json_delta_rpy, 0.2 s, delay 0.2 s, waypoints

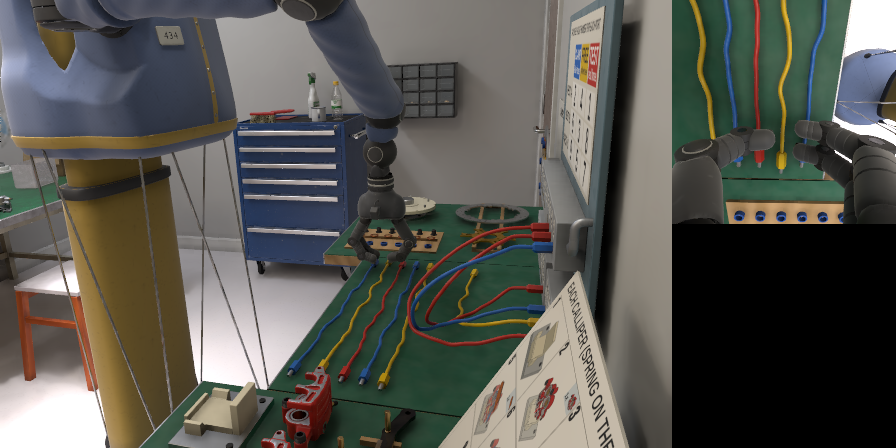R 600 86 33, -1 3 -100, -99 -10 0, 21, tips 0 -22 159, 15 22 160, -15 22 160. Base. Camera 1048 -1067 499, -42 86 -29, 90 43 -5

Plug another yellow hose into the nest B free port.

{"arm": {"position": {"x": 2.7, "y": -4.3, "z": -28.7}, "rotation": {"roll": 0.8, "pitch": 0.1, "yaw": -1.0}, "grip": 0.09, "thumb": {"thumb_x": 0.0, "thumb_y": 3.3, "thumb_z": -1.9}, "index": {"index_x": 0.0, "index_y": -6.0, "index_z": -2.0}, "middle": {"middle_x": 0.0, "middle_y": -6.0, "middle_z": -2.0}}, "base": {"forward": 0.2, "left": 0.1, "turn_left": 0.0}}
